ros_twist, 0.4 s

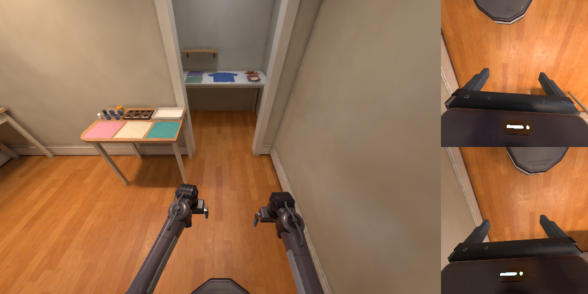R 387 -218 877, 0 0 -100, 0 100 0, 110. L 426 127 866, 0 0 -100, 0 100 0, 110. Base. Head 0 43. Camera 139 0 1588, 73 0 -69, 0 -100 0

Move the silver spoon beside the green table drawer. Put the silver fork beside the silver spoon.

right_twist: {linear: {x: -0.001, y: 0.001, z: 0.001}, angular: {x: 0.00, y: 0.00, z: 0.00}}
right_gripper: {position: 0.110}
left_twist: {linear: {x: -0.001, y: 0.001, z: 0.000}, angular: {x: 0.00, y: 0.00, z: 0.00}}
left_gripper: {position: 0.110}
cmd_vel: {linear: {x: 0.120, y: -0.002}, angular: {z: 0.003}}
head: {pan: 0.00, tilt: 0.00}
